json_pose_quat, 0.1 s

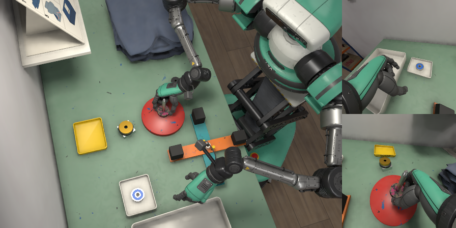R 514 -114 54, 29 27 -92, 67 -75 0, 25, tips 15 18 125, 14 72 125, 6 43 73, -10 40 65, -21 39 59. L 635 190 153, 18 -38 -91, -90 -43 0, 40, tips 15 -9 125, 15 -85 126, 6 -43 74, -10 -40 66, -22 -39 60. Camera 879 400 1369, -26 -33 -91, -84 54 5
{"right": {"position": [0.514, -0.114, 0.054], "rotation": [0.073, -0.915, -0.349, -0.188], "gripper": 0.025, "thumb": [0.015, 0.018, 0.125], "index": [0.014, 0.072, 0.125], "middle": [0.006, 0.043, 0.073], "ring": [-0.010, 0.040, 0.065], "little": [-0.021, 0.039, 0.059]}, "left": {"position": [0.635, 0.190, 0.153], "rotation": [0.116, 0.825, -0.521, 0.184], "gripper": 0.040, "thumb": [0.015, -0.009, 0.125], "index": [0.015, -0.085, 0.126], "middle": [0.006, -0.043, 0.074], "ring": [-0.010, -0.040, 0.066], "little": [-0.022, -0.039, 0.060]}}

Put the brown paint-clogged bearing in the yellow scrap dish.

{"right": {"position": [0.513, -0.113, 0.054], "rotation": [0.074, -0.915, -0.350, -0.188], "gripper": 0.008, "thumb": [0.021, 0.071, 0.099], "index": [0.024, 0.022, 0.097], "middle": [0.006, 0.043, 0.070], "ring": [-0.010, 0.040, 0.062], "little": [-0.020, 0.040, 0.056]}, "left": {"rotation": [0.114, 0.825, -0.522, 0.184], "middle": [0.006, -0.044, 0.074], "ring": [-0.010, -0.041, 0.065], "little": [-0.021, -0.039, 0.060]}}
